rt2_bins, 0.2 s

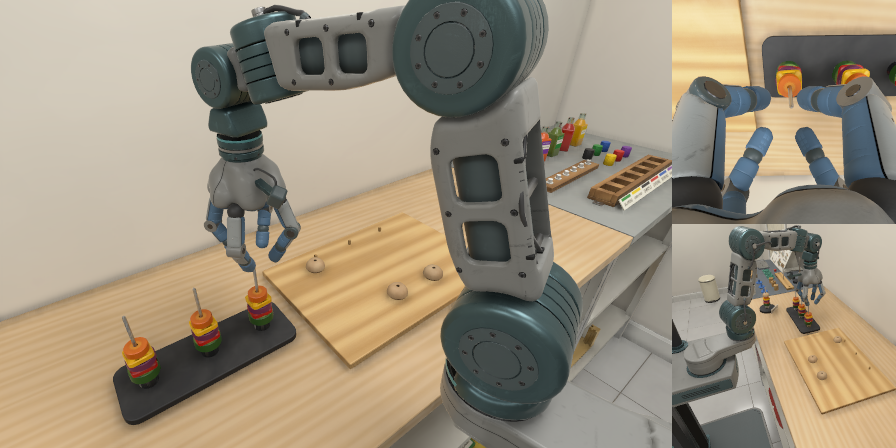R 580 139 171, 1 0 -100, 74 67 1, 42, tips 0 -31 157, 30 0 157, 0 30 157, -30 0 157. Base. Camera 115 343 516, 67 -53 -52, -62 -78 -1

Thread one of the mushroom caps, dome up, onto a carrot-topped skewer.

0 138 106 130 129 129 104 179 128 128 128 128 128 128 128 128 128 128 128 128 128 128 128
